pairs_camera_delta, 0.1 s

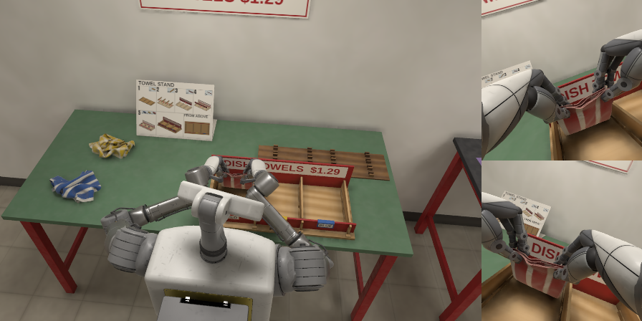R 29 58 1666, -33 35 88, 10 -91 40, 2, tips 16 37 136, 27 54 136, 7 55 137, -11 52 132. L -69 52 1673, 38 41 83, -11 91 -40, 1, tips 16 -37 136, 25 -54 136, 6 -54 137, -11 -52 132. Base. Camera 1363, 1 -72 -70

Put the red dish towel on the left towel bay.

R: position x=-2 y=+21 z=+0 rotation rx=+0.2 ry=-0.3 rz=-0.1 grip=-2 thumb thumb_x=+3 thumb_y=+21 thumb_z=-7 index index_x=-4 index_y=-11 index_z=-5 middle middle_x=-1 middle_y=-8 middle_z=-4 ring ring_x=+0 ring_y=-1 ring_z=+0 | L: position x=-1 y=+20 z=-1 rotation rx=+0.5 ry=-0.1 rz=-0.4 grip=-1 thumb thumb_x=+3 thumb_y=-20 thumb_z=-6 index index_x=-2 index_y=+11 index_z=-5 middle middle_x=+0 middle_y=+8 middle_z=-4 ring ring_x=+0 ring_y=+0 ring_z=+0 | base forward=+0 left=+0 turn_left=+0.0
